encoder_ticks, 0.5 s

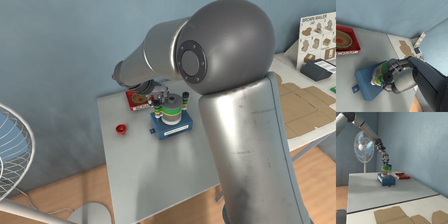R joints 148 -3 14 96 -52 -58 112, 531 -154 171, 1 -1 -100, 38 -93 1, 33, tips 12 16 104, 20 62 106, 5 62 105, -8 35 50. Torso joints 628. Base. Head -22 48. Camera 124 -31 580, 62 -26 -74, -38 -92 0
3729,2014,2206,3138,1459,1387,3324,33,12,16,104,20,62,106,5,62,105,-8,35,50,628,0,0,2048,1793,2590

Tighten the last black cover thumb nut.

3817,2258,2204,3323,1173,1754,2855,34,12,16,104,20,63,106,6,62,105,-8,34,55,629,0,0,2048,1795,2590
